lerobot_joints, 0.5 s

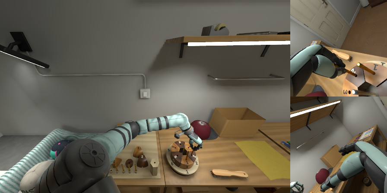R joints -33 25 9 127 120 -29 11, 321 -274 1075, 49 87 -2, 87 -49 6, 81, tips 13 -10 103, 18 89 104, 3 90 105. L joints 46 38 -40 79 102 -74 -23, 518 128 983, 3 -4 -100, -29 95 -5, 0, tips 12 -33 104, 18 -44 105, 3 -46 105. Torso joints 380. Base. Head 46 28. Camera 65 66 1539, 60 64 -48, 72 -69 -1
{"right_j1.pos": -32.8, "right_j2.pos": 24.7, "right_j3.pos": 9.1, "right_j4.pos": 126.7, "right_j5.pos": 119.8, "right_j6.pos": -29.0, "right_j7.pos": 11.1, "right_grip.pos": 100, "right_thumb_x.pos": 12.6, "right_thumb_y.pos": -10.4, "right_thumb_z.pos": 103.3, "right_index_x.pos": 17.8, "right_index_y.pos": 89.0, "right_index_z.pos": 104.3, "right_middle_x.pos": 3.4, "right_middle_y.pos": 89.7, "right_middle_z.pos": 105.3, "left_j1.pos": 45.6, "left_j2.pos": 38.0, "left_j3.pos": -40.4, "left_j4.pos": 79.1, "left_j5.pos": 102.1, "left_j6.pos": -73.6, "left_j7.pos": -22.6, "left_grip.pos": 0, "left_thumb_x.pos": 12.4, "left_thumb_y.pos": -33.3, "left_thumb_z.pos": 104.1, "left_index_x.pos": 17.6, "left_index_y.pos": -43.9, "left_index_z.pos": 105.5, "left_middle_x.pos": 2.9, "left_middle_y.pos": -46.4, "left_middle_z.pos": 105.0, "t1.pos": 379.7, "forward.pos": 0.0, "left.pos": 0.0, "turn_left.pos": 0.0, "pan.pos": 46.4, "tilt.pos": 28.0}

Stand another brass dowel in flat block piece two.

{"right_j1.pos": -32.8, "right_j2.pos": 24.7, "right_j3.pos": 9.1, "right_j4.pos": 126.7, "right_j5.pos": 119.7, "right_j6.pos": -29.0, "right_j7.pos": 11.1, "right_grip.pos": 100, "right_thumb_x.pos": 12.6, "right_thumb_y.pos": -10.3, "right_thumb_z.pos": 103.3, "right_index_x.pos": 17.8, "right_index_y.pos": 89.0, "right_index_z.pos": 104.3, "right_middle_x.pos": 3.4, "right_middle_y.pos": 89.6, "right_middle_z.pos": 105.3, "left_j1.pos": 45.5, "left_j2.pos": 36.4, "left_j3.pos": -40.5, "left_j4.pos": 76.7, "left_j5.pos": 101.5, "left_j6.pos": -72.8, "left_j7.pos": -24.4, "left_grip.pos": 0, "left_thumb_x.pos": 12.3, "left_thumb_y.pos": -35.9, "left_thumb_z.pos": 103.4, "left_index_x.pos": 17.4, "left_index_y.pos": -42.7, "left_index_z.pos": 105.1, "left_middle_x.pos": 3.3, "left_middle_y.pos": -44.4, "left_middle_z.pos": 104.4, "t1.pos": 379.8, "forward.pos": -0.1, "left.pos": 0.1, "turn_left.pos": 0.0, "pan.pos": 46.3, "tilt.pos": 28.0}
